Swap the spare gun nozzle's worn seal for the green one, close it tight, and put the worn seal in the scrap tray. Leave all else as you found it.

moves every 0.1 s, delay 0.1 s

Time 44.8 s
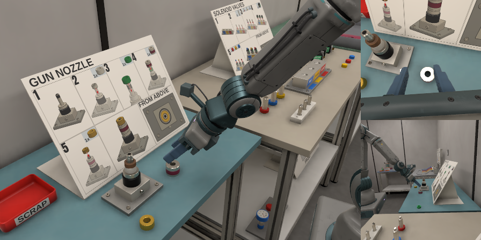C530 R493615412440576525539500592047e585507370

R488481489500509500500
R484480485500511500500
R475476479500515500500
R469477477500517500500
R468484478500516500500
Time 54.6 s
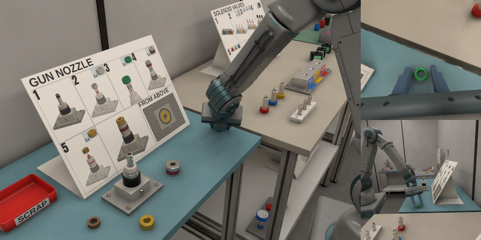C530 R533633468510577564599500484025e568518396

hold
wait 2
R498489498500496500500
R494476495500491500500
R488466487500487500500
R481464479500484500500
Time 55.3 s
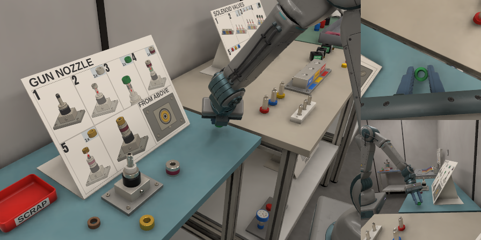C530 R530624466502577564600500496025e573514389

R474466472500482500500
R471470468500481500500
R468474465500481500500
R468478463500482500500
R467481462500482500500
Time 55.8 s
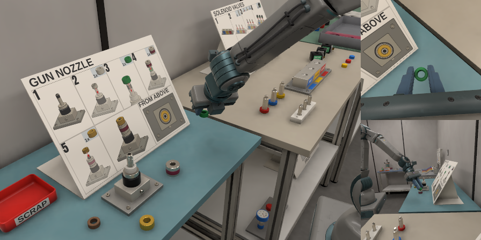C530 R512607446479576561594500533025e582508373

R466483461499482500500
R466484461499481500500
R466485460500481501500
R466488459500482501500
R466489459500482500500
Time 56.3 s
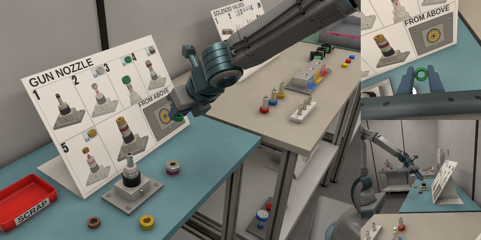C530 R495600427461577551579500561025e585507366

R466490459500481500500
R466491459500481500500
R466494459499482500500
R468498460499483500500
R475503469500486501500
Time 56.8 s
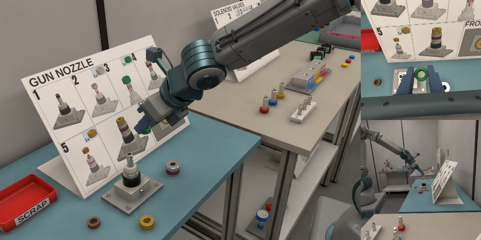C530 R474596403446577533552500586025e582508367

R483508479500490501500
R492511490500494500500
R498512497500498500500
R500509500
R500505500
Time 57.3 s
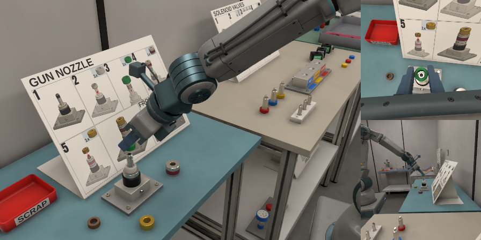C530 R471601399443577529545500589025e578509370

hold
hold
hold
R501501500
R501503500
R500505500500499500500
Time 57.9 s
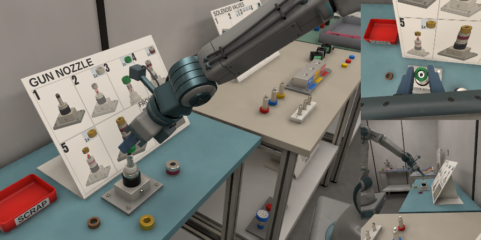C530 R471602399443577529546500589025e577509370

R499506500500497500500
R499505500500495500500
R499504501500494500500
R499505500500494500500
R500505500500493500500
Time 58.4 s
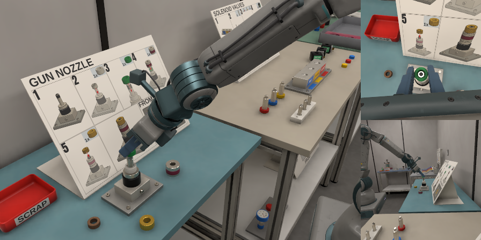C530 R471604399441577525539500592025e576509372

R501506500500494500500
R501506500500495500500
R501506500
R501506500500498499500
R501507500500499499500
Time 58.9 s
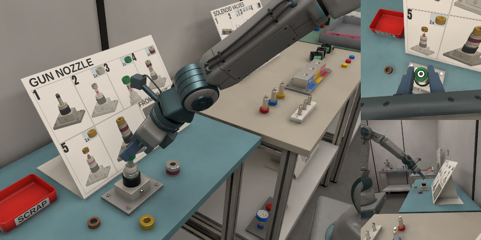C530 R470607399438576519530500595025e576510375

R501507500
R500499500
R501497500
hold
hold
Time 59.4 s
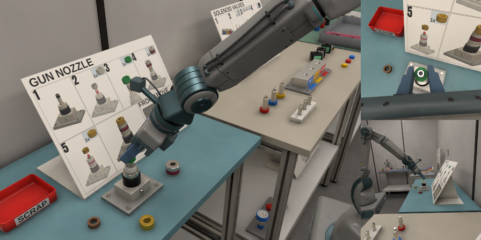C530 R470608399439577519529500596025e575510375

hold
hold
R501494501
R501487501
R502483501
R503485501
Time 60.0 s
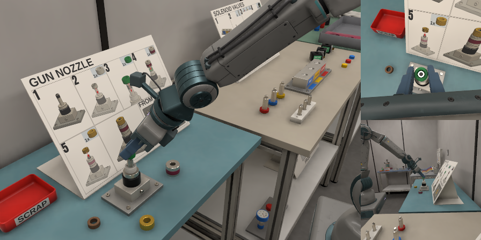C530 R471604399439577519530500595025e578509375

R502490499
hold
hold
hold
hold
R499502500
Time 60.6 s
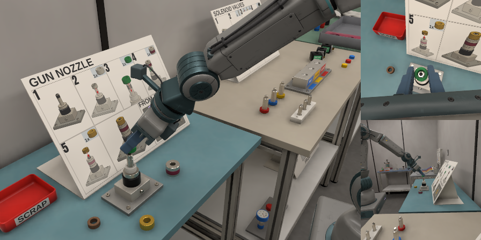C530 R471602399439577519529500596025e580509374

R498504500
R498505500500498500500
R499505500500496500500
R500505500500495500500
R499505500500493500500
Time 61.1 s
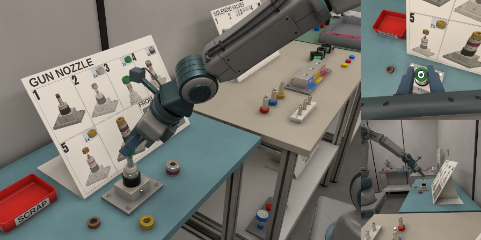C530 R471604399438577516525500597025e579510377

R499505499500493500500
R500505500500493501500
R500506500500495501500
R500505500500496500500e501504515
R500506500e500504513
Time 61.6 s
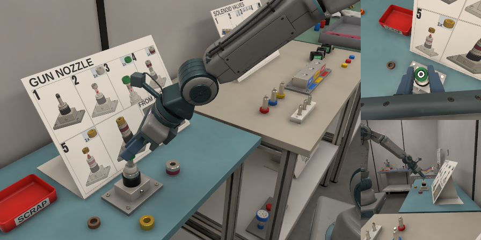C530 R470607399436577509514500599025e579511386

R500506501499499500500e498502508
R500506500500499500500e497501504
R500506500
R500505500500500500500
R500505500
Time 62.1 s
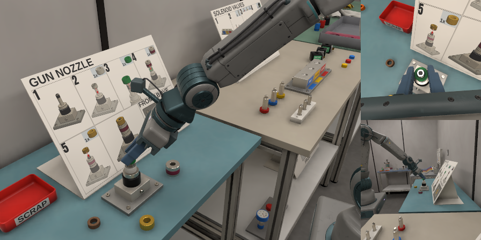C530 R470610399436577508512500599025e578512388

R500505500
R500505500
hold
hold
hold
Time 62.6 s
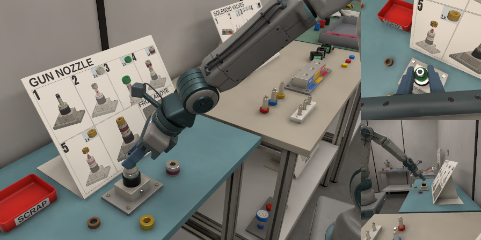C530 R470612399436577508512500599025e576512387

R500500500500500500515
hold
hold
hold
R503499500500500500518
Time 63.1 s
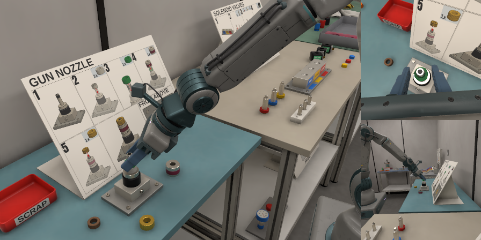C530 R470612399436577508512500599040e576512387

R512496501
R522495502500501500500
R530497505
R533501507500501500500
R535505514
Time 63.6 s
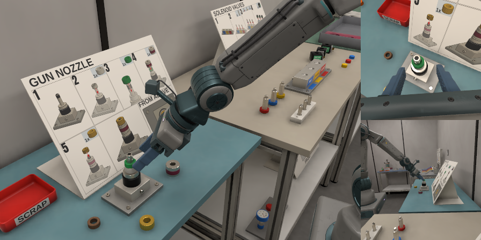C530 R483611400436576509514500599058e588510386

R537509522500501500500e532504519
R532514530
R521519534499501500500
R509522528
R500521518500501499500
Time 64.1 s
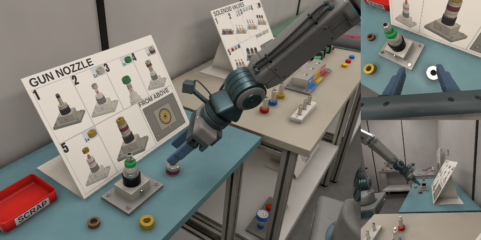C530 R497619414436576509515501599058e596513396

R497514509
R497506504501501500500
hold
hold
hold
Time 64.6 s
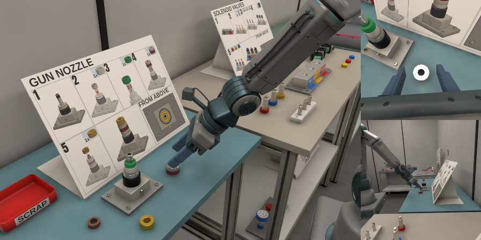C530 R496623417437577510516500599058e590513394

R498506500
R496511500500500500492
R495514500
R497515501
R498514500e481502497
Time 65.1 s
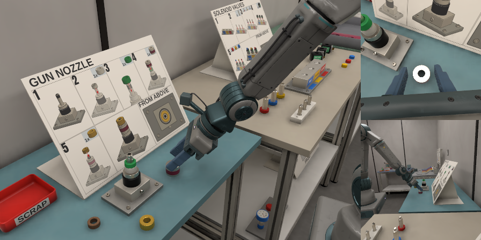C530 R495628417437577510516500599050e581513393

R499511500e485502496
R500506500e491501497
R501503501e494500498
Re497500498
hold
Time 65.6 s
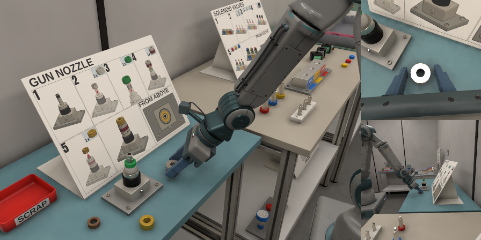C530 R494632417437577510516500599050e576514392

R500500500
R500500500500500500460
R500500500500500500460
R500500500500500500462
hold
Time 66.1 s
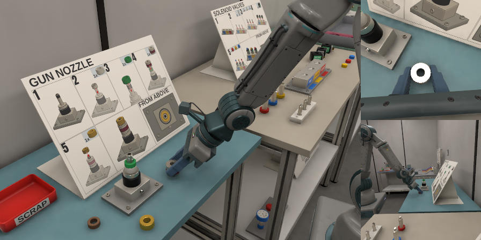C530 R494632417437577510516500599035e576514392

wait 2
R500489500500504500500
R499477500500509500500
R496465497500513500500
R492458494500515500500
R486457489500517500500
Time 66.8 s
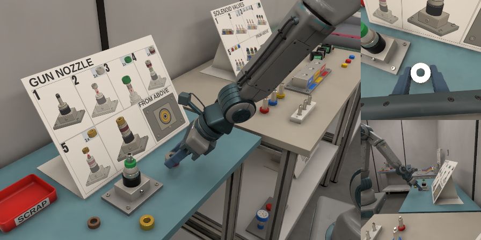C530 R493621416439577519530500595035e582509379

R482460485500518500500
R476466479500517500500
R473470477500517500500
R471477476500517500500
R472484476500516500500
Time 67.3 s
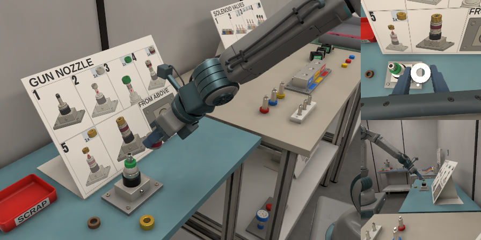C530 R479601405450577540562500578035e581508369

R477493481500513500500
R485501487500509500500
R493510493
R498516498500501500500
R500515500
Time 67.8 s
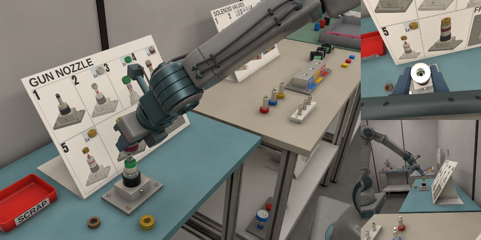C530 R471602399456577547573500569035e571511374

R501511500
R501506500
R500503500
hold
hold
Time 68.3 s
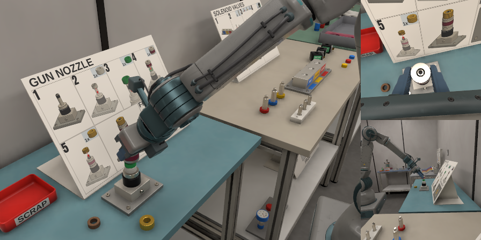C530 R471606399456577547573500569035e569511375

R501500500
hold
hold
R499501501
R499503502
R499504501500502500500
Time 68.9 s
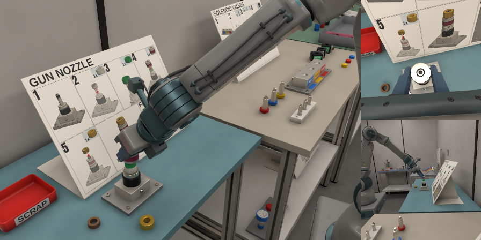C530 R471607400456577547573500568035e569512375

R500504500500503500500
R500504500500504500500
R500505501500506500500
R500506501500507500500
R500507501500506500500
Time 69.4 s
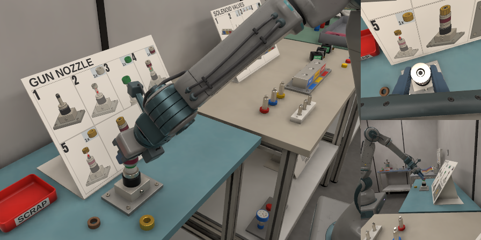C530 R471610400461577551580500561035e565513376

R500505500500506500500
R501504500500505500500
R501505500500503500500
R501505500500502500500
R501505500500502500500
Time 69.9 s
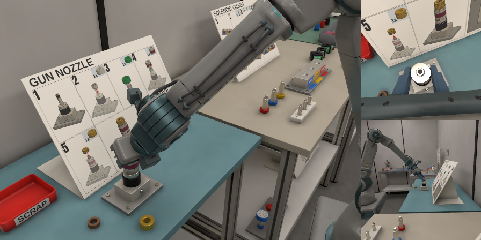C530 R471613400465576554584500555035e561514377

R501505500
R501504500
R501503500
hold
hold
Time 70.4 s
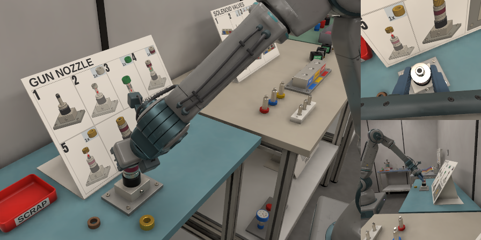C530 R471614400465576554584500554035e560515377

R500500500500500500500
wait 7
R500500500500500500515
hold
hold
hold
R501499499499500499503
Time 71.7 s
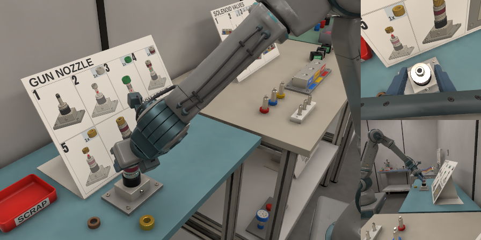C530 R471614400465576554584500554050e560515377

R503494496495500497500
R506489490492500494500
R510488482489500492500
R512491473486499491500
R513497469484499490500
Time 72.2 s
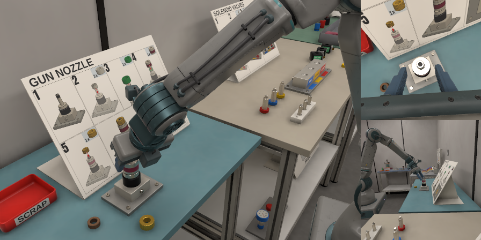C530 R475609392473588540584500555053e565513377

R514505468484500489500
R513514469484500489500
R511520472485500489500
R509524479485500489500
R507526485486500490500
